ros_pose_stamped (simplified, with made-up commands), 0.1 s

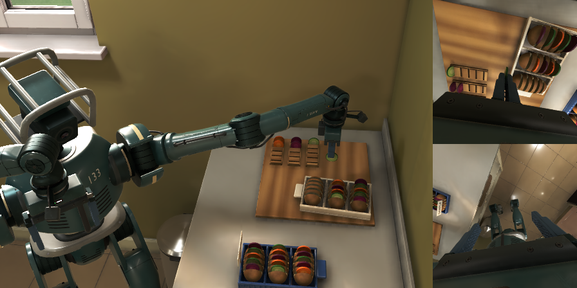R 347 -57 377, 0 0 -100, 0 -100 0, 110. L 236 774 126, 0 2 -100, 73 -69 -2, 4. Base. Camera 1137 -95 1136, -70 36 -62, 50 86 -7
right_pose: {position: {x: 0.3474, y: -0.0572, z: 0.3769}, orientation: {x: -1.000, y: 0.000, z: 0.000, w: 0.000}}
right_gripper: {position: 0.1100}
left_pose: {position: {x: 0.2360, y: 0.7740, z: 0.1260}, orientation: {x: -0.919, y: -0.395, z: -0.002, w: 0.011}}
left_gripper: {position: 0.0040}
base: {forward: 0.0000, left: 0.0000, turn_left: 0.000}

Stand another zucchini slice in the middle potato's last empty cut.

right_pose: {position: {x: 0.3476, y: -0.0573, z: 0.3768}, orientation: {x: -1.000, y: 0.000, z: 0.000, w: 0.001}}
left_pose: {position: {x: 0.2801, y: 0.7596, z: 0.1254}, orientation: {x: -0.921, y: -0.391, z: 0.003, w: 0.009}}
left_gripper: {position: 0.0044}
base: {forward: -0.0002, left: -0.0001, turn_left: 0.000}
